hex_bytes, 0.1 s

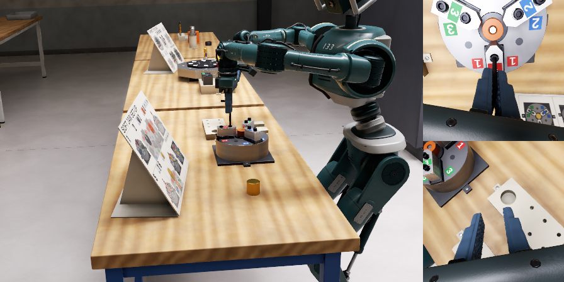R 65 493 2154, -26 77 -58, -91 1 42, 26. L 48 519 1873, 0 100 0, -20 0 -98, 6. Base. Camera 692, -1 32 95, 100 2 0

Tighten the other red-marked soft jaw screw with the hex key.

800800800800800800C39800800800800800800FFF800800800
